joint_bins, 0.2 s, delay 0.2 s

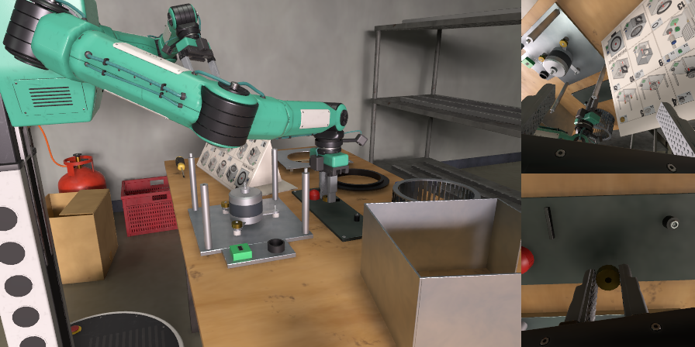R joints 64 34 -76 73 -111 83 29, 685 -250 56, 0 -2 -100, 15 -99 2, 24. L joints 78 50 -65 136 85 -80 39, 437 107 344, 22 -42 -88, 73 67 -14, 110. Torso joints 712. Base. Camera 251 -1157 439, 26 92 -30, 96 -28 -3

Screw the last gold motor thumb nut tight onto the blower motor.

126 139 126 153 128 129 117 37 128 128 128 128 128 128 128 255 128 128 128 128
